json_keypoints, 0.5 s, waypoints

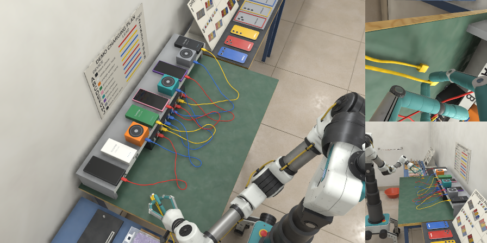R 550 175 40, 69 -39 -61, 53 -30 79, 36, tips 0 53 154, 8 7 198, -9 4 198. Base. Camera 223 572 1385, 25 -49 -83, -90 -44 -1
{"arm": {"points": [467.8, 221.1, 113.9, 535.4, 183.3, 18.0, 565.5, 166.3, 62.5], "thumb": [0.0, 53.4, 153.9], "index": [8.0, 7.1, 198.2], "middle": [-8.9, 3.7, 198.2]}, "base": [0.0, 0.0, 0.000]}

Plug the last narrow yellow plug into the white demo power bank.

{"arm": {"points": [468.6, 161.7, 194.4, 546.8, 138.1, 104.2, 571.1, 130.8, 136.4], "index": [-0.9, 4.3, 195.1], "middle": [0.7, 3.5, 195.1]}, "base": [0.0, 0.6, 0.000]}
